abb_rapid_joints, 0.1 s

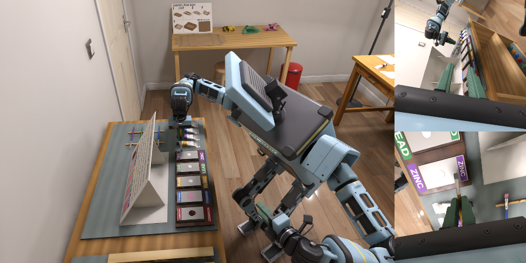R joints 133 78 -83 129 -80 97 -8, 401 -342 105, 3 4 -100, 87 -49 1, 8. L joints 70 71 -24 114 -29 71 -150, 416 231 193, -13 -97 -21, -12 22 -97, 28. Torso joints 262. Base. Camera 887 565 972, -42 -65 -63, -83 55 -1
T_ROB_R: MoveAbsJ [133.1,77.6,-82.8,129.0,-79.9,97.2,-8.3], vmax, fine, tool0;
T_ROB_R: g_MoveTo 8.1;
T_ROB_L: MoveAbsJ [69.6,71.4,-24.0,114.1,-29.0,71.1,-149.6], vmax, fine, tool0;
T_ROB_L: g_MoveTo 28.1;
Set_torso [262.0];
Set_base [0.0,0.0,0.0];

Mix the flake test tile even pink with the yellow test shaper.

T_ROB_R: MoveAbsJ [136.4,65.8,-85.9,125.9,-78.9,98.2,0.4], vmax, fine, tool0;
T_ROB_R: g_MoveTo 6.8;
T_ROB_L: MoveAbsJ [70.0,71.5,-23.8,114.3,-28.9,71.0,-149.1], vmax, fine, tool0;
Set_torso [258.0];
